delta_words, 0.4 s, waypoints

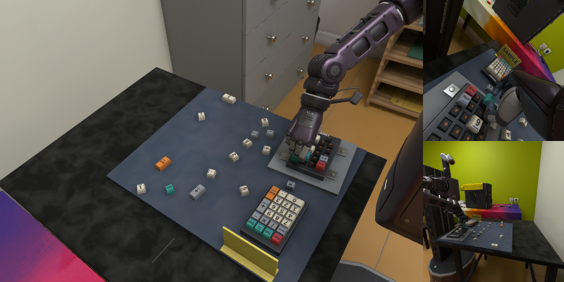R 182 594 504, 0 100 0, -52 0 -85, 6, tips 14 25 90, 15 51 92, 6 37 57, -8 35 51, -18 34 46. Base. Camera 665, -5 72 69, 100 6 0

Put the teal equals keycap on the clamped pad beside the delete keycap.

R down 5 away 1 cw 1 close 2t501500500i501496498m500500500r499500500l500500500
